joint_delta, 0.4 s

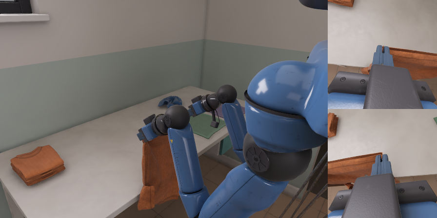R joints -12 16 140 -4 -104 9, 550 -126 1042, 78 10 -62, 5 -99 -10, 3. L joints -15 17 139 -7 -104 10, 553 121 1044, 78 -10 -62, -4 -99 10, 3. Torso joints 581. Base. Camera -9 640 1484, 61 -69 -40, -74 -67 2

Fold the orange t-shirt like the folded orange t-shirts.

R495501497495501501497 L505498500505502499497 B497497500
